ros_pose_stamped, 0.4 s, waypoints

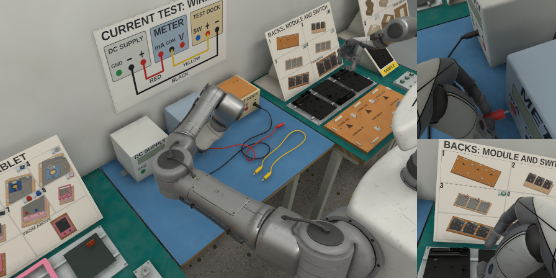R 531 -524 202, 13 36 -93, 94 -35 0, 11, tips 17 32 122, 18 70 123, 7 47 80, -11 44 71. L 689 50 41, 38 -23 -89, 1 -97 26, 0, tips 18 -39 122, 20 -59 123, 7 -49 67, -11 -47 60. Base. Camera -11 566 951, 55 -44 -71, -64 -77 -3
right_pose: {position: {x: 0.5308, y: -0.5239, z: 0.2022}, orientation: {x: -0.806, y: -0.559, z: -0.158, w: 0.111}}
right_gripper: {position: 0.0108}
right_thumb: {thumb_x: 0.0166, thumb_y: 0.0317, thumb_z: 0.1220}
right_index: {index_x: 0.0181, index_y: 0.0703, index_z: 0.1234}
right_middle: {middle_x: 0.0067, middle_y: 0.0472, middle_z: 0.0801}
right_ring: {ring_x: -0.0109, ring_y: 0.0435, ring_z: 0.0715}
left_pose: {position: {x: 0.6889, y: 0.0501, z: 0.0406}, orientation: {x: 0.973, y: 0.031, z: 0.193, w: 0.126}}
left_gripper: {position: 0.0000}
left_thumb: {thumb_x: 0.0177, thumb_y: -0.0387, thumb_z: 0.1224}
left_index: {index_x: 0.0197, index_y: -0.0595, index_z: 0.1233}
left_middle: {middle_x: 0.0071, middle_y: -0.0487, middle_z: 0.0674}
left_ring: {ring_x: -0.0107, ring_y: -0.0471, ring_z: 0.0601}
base: {forward: 0.0000, left: 0.0000, turn_left: 0.000}

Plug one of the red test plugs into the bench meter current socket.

right_pose: {position: {x: 0.5305, y: -0.5238, z: 0.2023}, orientation: {x: -0.806, y: -0.559, z: -0.158, w: 0.111}}
right_thumb: {thumb_x: 0.0167, thumb_y: 0.0316, thumb_z: 0.1220}
right_index: {index_x: 0.0178, index_y: 0.0695, index_z: 0.1233}
right_middle: {middle_x: 0.0066, middle_y: 0.0474, middle_z: 0.0802}
right_ring: {ring_x: -0.0109, ring_y: 0.0435, ring_z: 0.0716}
left_pose: {position: {x: 0.6959, y: 0.0498, z: 0.0409}, orientation: {x: 0.972, y: 0.031, z: 0.194, w: 0.126}}
left_thumb: {thumb_x: 0.0207, thumb_y: -0.0664, thumb_z: 0.1081}
left_index: {index_x: 0.0246, index_y: -0.0341, index_z: 0.1048}
left_middle: {middle_x: 0.0071, middle_y: -0.0487, middle_z: 0.0677}
left_ring: {ring_x: -0.0107, ring_y: -0.0465, ring_z: 0.0604}
base: {forward: 0.0001, left: 0.0000, turn_left: 0.000}
